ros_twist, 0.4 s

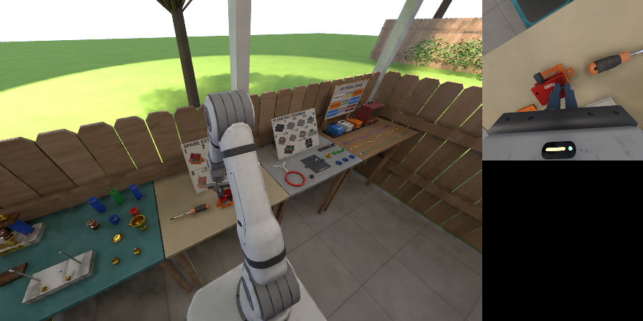R 517 -46 87, -1 0 -100, 36 93 0, 8. Base. Camera -2 110 768, 67 -36 -65, -47 -88 0

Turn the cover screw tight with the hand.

twist: {linear: {x: 0.000, y: 0.000, z: -0.001}, angular: {x: -0.02, y: 0.01, z: -2.23}}
gripper: {position: 0.000}
cmd_vel: {linear: {x: 0.000, y: 0.000}, angular: {z: 0.000}}
